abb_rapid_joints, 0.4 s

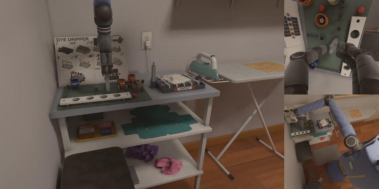R joints 57 95 -82 86 -65 -7 -1, 441 -964 146, -2 -19 -98, 11 97 -19, 27, tips 0 -25 177, 15 24 178, -15 24 178. Torso joints 922. Base. Camera 619 -34 402, -34 -86 -39, -93 37 0
MoveAbsJ [57.2,94.6,-81.5,85.9,-65.3,-7.4,-1.2], vmax, fine, tool0;
g_MoveTo 27.0;
Set_thumb [0.0,-25.5,176.7];
Set_index [15.2,24.2,178.4];
Set_middle [-15.2,23.9,178.1];
Set_torso [921.5];
Set_base [0.0,0.0,0.0];

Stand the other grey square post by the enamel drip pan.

MoveAbsJ [55.8,93.8,-82.6,85.2,-62.9,-7.5,-0.9], vmax, fine, tool0;
g_MoveTo 26.8;
Set_thumb [0.0,-25.6,176.6];
Set_middle [-15.2,23.3,178.0];
